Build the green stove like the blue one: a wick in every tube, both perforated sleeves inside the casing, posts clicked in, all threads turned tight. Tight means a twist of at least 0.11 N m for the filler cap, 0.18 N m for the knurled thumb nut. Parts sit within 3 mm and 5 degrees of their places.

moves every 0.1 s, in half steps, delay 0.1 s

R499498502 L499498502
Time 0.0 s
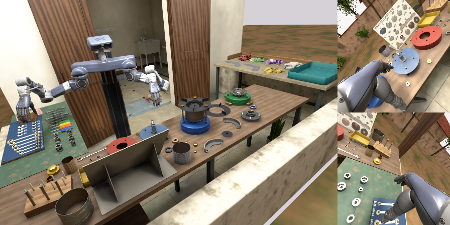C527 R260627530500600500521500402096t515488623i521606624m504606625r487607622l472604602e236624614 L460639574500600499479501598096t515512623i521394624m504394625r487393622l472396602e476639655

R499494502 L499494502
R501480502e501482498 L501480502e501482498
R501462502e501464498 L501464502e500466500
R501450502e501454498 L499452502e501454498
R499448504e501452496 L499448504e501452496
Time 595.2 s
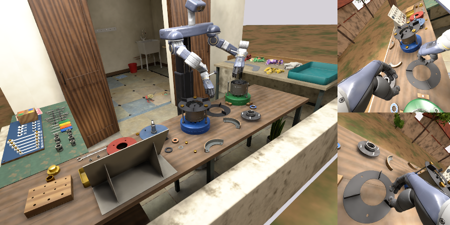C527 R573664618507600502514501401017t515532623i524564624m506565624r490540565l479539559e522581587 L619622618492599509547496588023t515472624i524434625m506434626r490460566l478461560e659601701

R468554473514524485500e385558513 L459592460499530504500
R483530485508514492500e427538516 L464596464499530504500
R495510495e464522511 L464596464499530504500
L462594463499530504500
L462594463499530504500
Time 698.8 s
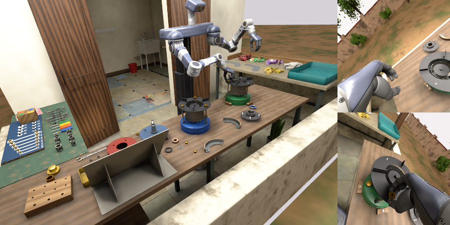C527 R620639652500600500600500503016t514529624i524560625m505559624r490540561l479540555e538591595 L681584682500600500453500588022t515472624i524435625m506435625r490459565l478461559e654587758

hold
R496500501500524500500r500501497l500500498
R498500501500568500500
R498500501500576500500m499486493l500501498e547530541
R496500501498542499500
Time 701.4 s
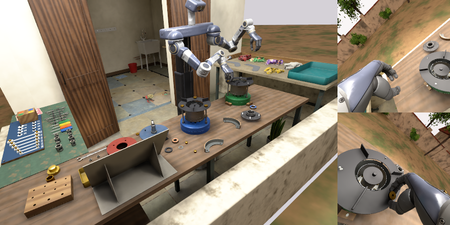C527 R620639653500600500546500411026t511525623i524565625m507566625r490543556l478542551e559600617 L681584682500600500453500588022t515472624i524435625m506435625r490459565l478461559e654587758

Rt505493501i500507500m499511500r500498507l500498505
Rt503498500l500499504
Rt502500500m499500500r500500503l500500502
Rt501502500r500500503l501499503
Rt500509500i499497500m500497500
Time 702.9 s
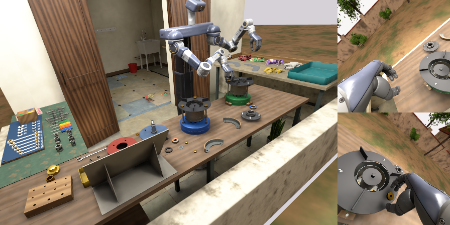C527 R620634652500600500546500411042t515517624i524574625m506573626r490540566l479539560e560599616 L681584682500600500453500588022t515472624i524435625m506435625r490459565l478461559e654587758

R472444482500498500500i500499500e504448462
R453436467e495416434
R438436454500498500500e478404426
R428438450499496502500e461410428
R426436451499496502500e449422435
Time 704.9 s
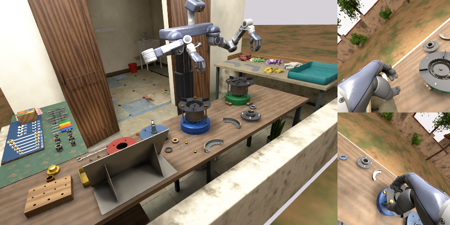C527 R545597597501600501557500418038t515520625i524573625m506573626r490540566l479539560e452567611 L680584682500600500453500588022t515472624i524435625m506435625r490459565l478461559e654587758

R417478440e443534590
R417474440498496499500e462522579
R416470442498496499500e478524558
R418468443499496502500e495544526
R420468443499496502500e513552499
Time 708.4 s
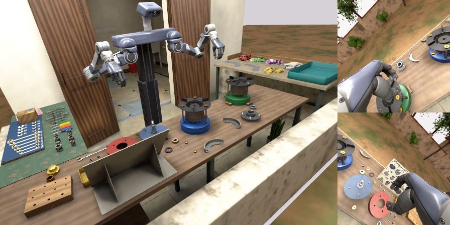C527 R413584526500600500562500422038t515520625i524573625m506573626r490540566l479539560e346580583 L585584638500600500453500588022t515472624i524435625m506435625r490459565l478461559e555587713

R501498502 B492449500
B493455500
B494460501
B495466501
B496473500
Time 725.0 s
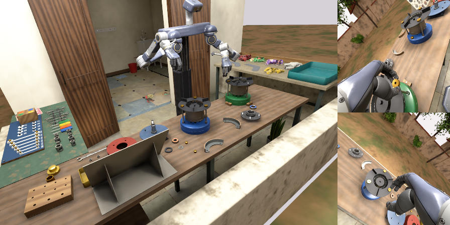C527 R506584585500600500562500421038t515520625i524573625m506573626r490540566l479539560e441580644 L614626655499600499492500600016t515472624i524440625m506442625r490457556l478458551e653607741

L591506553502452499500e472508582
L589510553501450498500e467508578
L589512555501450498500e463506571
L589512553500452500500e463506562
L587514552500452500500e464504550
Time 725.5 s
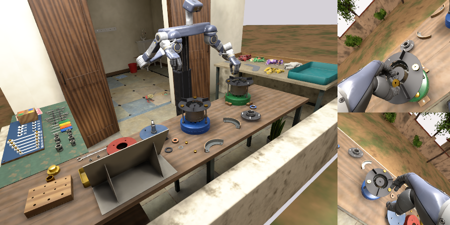C527 R506584585500600500562500421038t515520625i524573625m506573626r490540566l479539560e441580644 L639628669500600499449500586016t515472624i524440625m506442625r490457556l478458551e643609762

L584516551502452499500e467504539
L570512541502460499500
L552508530500472500500
L528504518500484500500
L510500509
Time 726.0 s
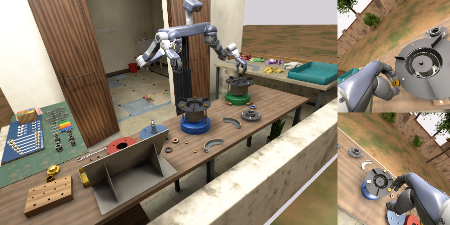C527 R506584585500600500562500421038t515520625i524573625m506573626r490540566l479539560e441580644 L656632679499600500424499565016t515472624i524440625m506442625r490457556l478458551e637610769

hold
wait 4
L498500501
hold
L498500501
hold
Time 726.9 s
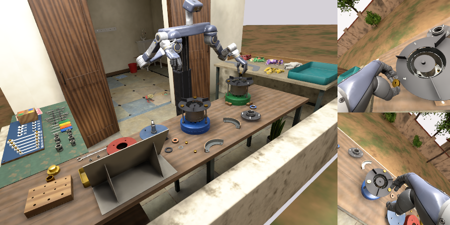C527 R506584585500600500562500421038t515520625i524573625m506573626r490540566l479539560e441580644 L656632679500600500424500565016t515472624i524440625m506442625r490457556l478458551e637610769

hold
L496508491
L495516478499500498500
L495520474
L494518476498500499500
L495514486
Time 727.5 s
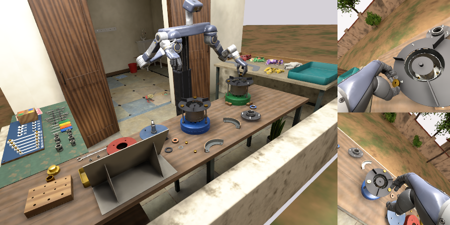C527 R506584585500600500562500421038t515520625i524573625m506573626r490540566l479539560e441580644 L655635674500600500424500565016t515472624i524440625m506442625r490457556l478458551e637613765

L499510498
L501506502
L501506502
L501504502
L501504502
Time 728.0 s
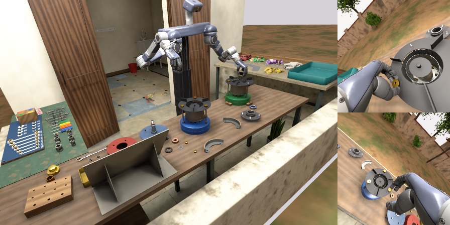C527 R506584585500600500562500421038t515520625i524573625m506573626r490540566l479539560e441580644 L654638673500600499424501565016t515473624i524441625m506442625r490457556l478458551e637613765

hold
hold
hold
L501500502t502484496i498508498
L503498503
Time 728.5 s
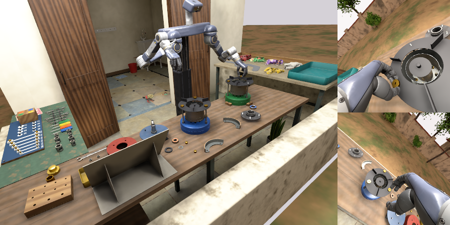C527 R505584585500600500562500421038t515520625i524573625m506573626r490540566l479539560e441580644 L654638673500600499424501565016t515473625i524441625m506442625r490457556l478458551e636613765

hold
L501500504
L499500504
L497500503
R501498504
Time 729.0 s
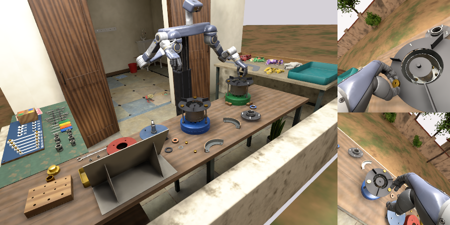C527 R506584585500600500562500421038t515520625i524573625m506573626r490540566l479539560e441580644 L654638673501600499424501565017t515473625i524441626m506442625r490457556l478458551e636613765

L496500501
L497500497
L499500496
L502500499
L504500499
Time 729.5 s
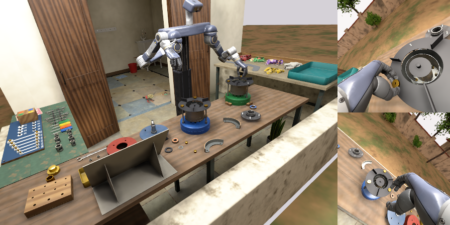C527 R506584585500600500562500421038t515520625i524573625m506573626r490540566l479539560e441580644 L654638673500600500424501565017t514473625i523441626m506442625r490457556l478458551e637613764

L506500502
L505500503
L504500507
L502500509
L498500506
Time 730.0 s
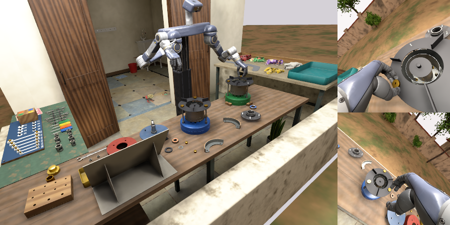C527 R505584585500600500562500421038t515520625i524573625m506573626r490540566l479539560e441580644 L655638673500600499424501565017t515473625i524441626m506443625r490457556l478458551e636613765

L497500505
L495500503
L496500499
L498502499t502484496i498510497
L502502501
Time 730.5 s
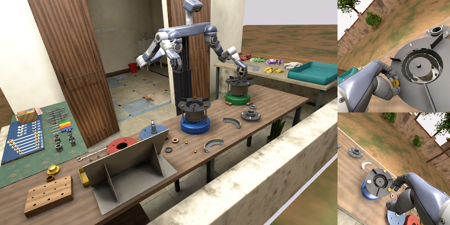C527 R506584585500600500562500421038t515520625i524573625m506573626r490540566l479539560e441580644 L654638673501600499424501565016t515472625i524441626m506442625r490457556l478458551e636614765

hold
hold
hold
hold
L501500502
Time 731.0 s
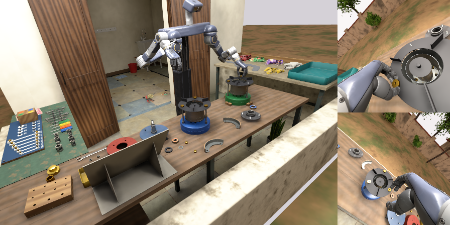C527 R506584585500600500562500421038t515520625i524573625m506573626r490540566l479539560e441580644 L654638673500600499424501565016t515473625i524441626m506442625r490457556l478458551e636614765

L501488502
L506474502e519490493
L512466501e522486494
L515466504e520486493
L512482503t500493498i500502499m500503499
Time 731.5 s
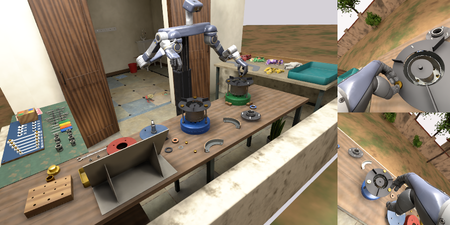C527 R506584585500600500562500421038t515520625i524573625m506573626r490540566l479539560e441580644 L656633673500600499424501565000t517460622i522449624m506448623r490457556l478458551e640611763

Lt500495498i500502499
L501498502t499504503i502500502m501500503r500503510l501503509
Lt499503503
Lt499501502i501502501m500500502
Lt499496500m500501500
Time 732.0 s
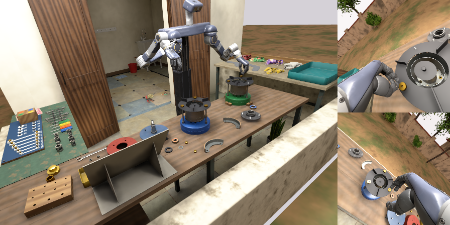C527 R506584585500600500562500421038t515520625i524573625m506573626r490540566l479539560e441580644 L657631673500600499424501565000t515462624i524448626m506449625r490460565l479462559e641611763

Lt500496500
Lt500495498i499503498m500503498r500500499l500499499
Lt501489496i498506497m499506497r500500497l501500498
L493504502500480500500t501491497i498504498m499504498r500500498
L480514505502442501500t501497499i499499500m500499500r501500500
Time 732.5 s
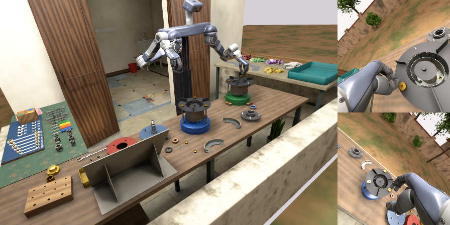C527 R506584585500600500562500421038t515520625i524573625m506573626r490540566l479539560e441580644 L657631673501600500423501564000t515458624i524450625m506450624r490460564l479461558e641612762

L476522504502436501500t500504500i500494500m501494500r500500502l500500501
L485524502500464500500t500506501i501494501m501493501
L496518501500514500500t500505501e496494524
L499514504502566501500t500504501i501495501e502460577
L501514504501598502500t501505502e504436602
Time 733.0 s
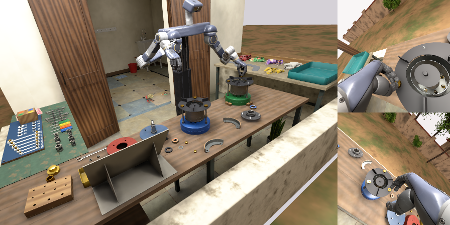C527 R505584585500600500562500421038t515520625i524573625m506573626r490540566l479539560e441580644 L654635673501600500412501547000t515460623i523447625m507445625r490460566l479461559e640613761

L501514504501610504500t500506502i501494501
L499514504501608502500t500507502m500497501
L499514502499600502500t499509502i501494502
L501512502499596502500t499510502
L501512502499596502500t499511502i501494502m500496501
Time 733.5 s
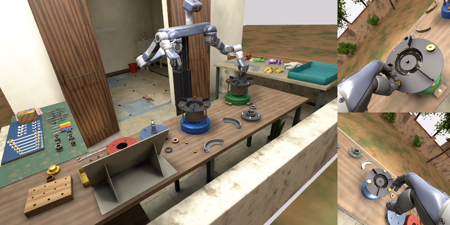C527 R505584585500600500562500421038t515520625i524573625m506573626r490540566l479539560e441580644 L654635673500600501487499599000t516459623i523445624m506444624r490460566l479461559e647592775

L501510502498596501500t499511502i501493502
L501510502498600501500t499511503m500496502
L501510502499606502500t499508502m500497501
L501510502499610502500t500499500i500499501m500501500r500500499
L502510501498610501500t500492497i500503499m500504498r500500497l500499498e550478406
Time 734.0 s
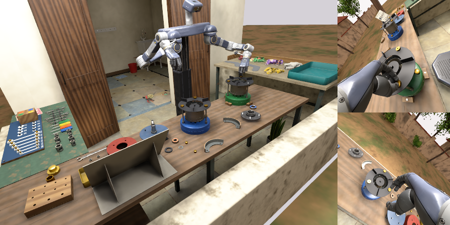C527 R505584585500600500562500421038t515520625i524573625m506573626r490540566l479539560e441580644 L654635673500600501572499570003t516461623i523444625m506442625r490460566l479461559e659588760

L502508501498610499500t501489496i500505498m500506497l501500497e545470400
L501508502500610500500m500505498r500500497l501500497e537468398
L503506503500610500500t500495498i499504499r500500497l501499498e528466402
L503504503498604499500r500500497l500500498e523450407
L504498501498568499500t499509503i500497501m500496502r500500502l500501503e515452438
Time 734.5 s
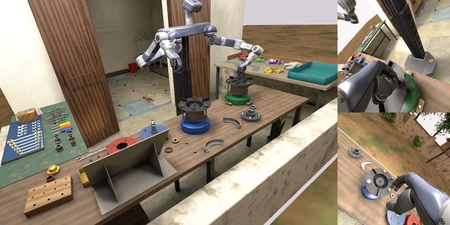C527 R505584585500600500562500421038t515520625i524573625m506573626r490540566l479539560e441580644 L653636673500600500597500476000t516455621i523445624m506447623r490460561l479460555e668578735

L504488501500522500500i501497501r500500504l500501503e508462477
L501484502500466500500i501498501r500500503e503476526
L501488504498418499500r500500502l500500501e497494567
L500494506498396499500r500500502l500500501e485518595
L498498506500392500500
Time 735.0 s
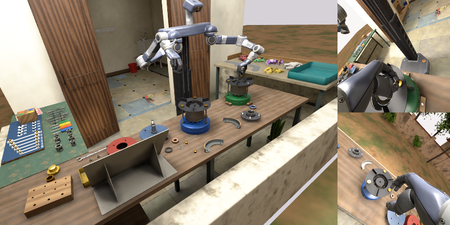C527 R506584585500600500562500421038t515520625i524573625m506573626r490540566l479539560e441580644 L654633673500600500600500496006t515463624i524443625m506443625r490460565l479462558e668574745

L499500504500392500500l500499501
L500498500500392500500e461512599
L500500500500392500500
L499500502500394500500e457490582
L497500503498408499500
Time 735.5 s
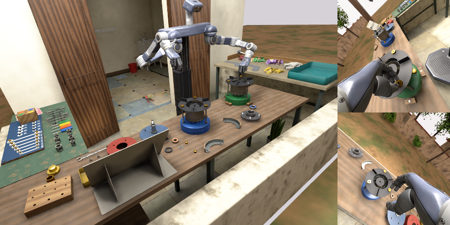C527 R506584585500600500562500421038t515520625i524573625m506573626r490540566l479539560e441580644 L654634673500600501556499583006t515464624i524443625m506443625r490460566l478461559e657576770

L497500503499422498500e479470540
L499500502500428500500e492458521
L500500500500430500500
L499500502500430500500
L498500501500430500500
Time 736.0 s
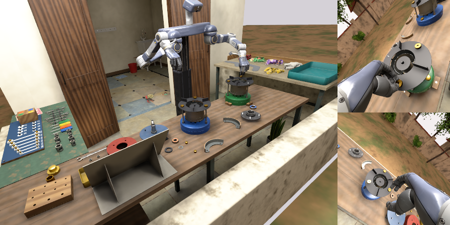C527 R506584585500600500562500421038t515520625i524573625m506573626r490540566l479539560e441580644 L654634673500600501489499599006t515464624i524443625m506443625r490460566l478461559e654570776

L499500502500422500500
L502498501501410498500
L502498501501400498500
L500502500501394498500
L499504502501414498500e518564401
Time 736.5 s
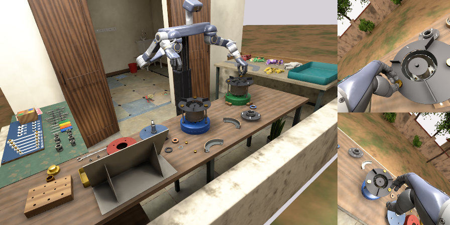C527 R506584585500600500562500421038t515520625i524573625m506573626r490540566l479539560e441580644 L654633673499600500420500560006t515464624i524443625m506443625r490460566l478461559e656592762

L499504502501456498500
hold
L498500506
hold
L499506502
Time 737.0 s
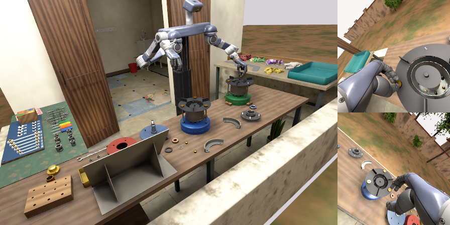C527 R506584585500600500562500421038t515520625i524573625m506573626r490540566l479539560e441580644 L654634673500600499406500535006t515464624i524443625m506443625r490460566l478461559e657596756

L500516500
L500516500502524501500
L499510502502568501500m500499501e492446577
L501510504499598502500t500499500m500498502e486412600
L500510506499606502500e488394586
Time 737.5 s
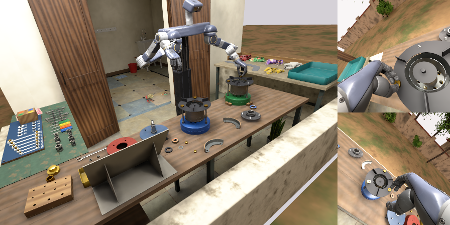C527 R505584585500600500562500421038t515520625i524573625m506573626r490540566l479539560e441580644 L654635673500600500422500563005t515464624i524443625m506445624r490460566l478461560e655585768

L501510504499596502500m500497503e499390551
L503510505499578502500m501496503e507398520
L503510505499564502500t499499500e511414497
L503510505499558502500m501495503
L503508503499558502500i499501500
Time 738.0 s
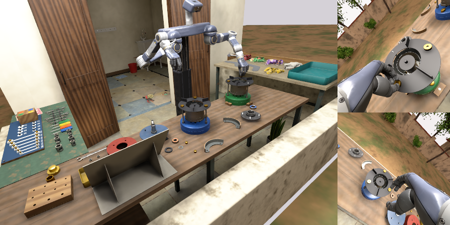C527 R505584585500600500562500421038t515520625i524573625m506573626r490540566l479539560e441580644 L654635673500600501487499599005t516464625i524443625m506445624r490460566l478461560e658560773

L503508503500558500500m501494504e504524493
L501508502500560500500e498572499
L501508502499564502500t498498500m500493504e498590493
L501508502499580502500m500492504
L501508502499598502500
